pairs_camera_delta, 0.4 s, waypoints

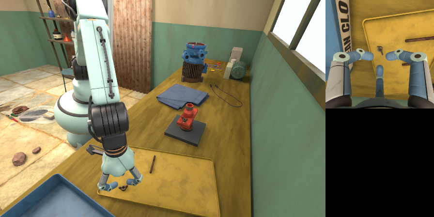R -131 235 485, -4 84 55, 72 -36 59, 32, tips 0 -24 133, 20 12 133, -21 12 133. Base. Camera 526, 4 -83 -55

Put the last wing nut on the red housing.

position x=-2 y=+43 z=+31 grip=+1 thumb thumb_x=+0 thumb_y=+0 thumb_z=+0 index index_x=+0 index_y=+0 index_z=+0 middle middle_x=+0 middle_y=+0 middle_z=+0 | base forward=+0 left=+0 turn_left=+0.0
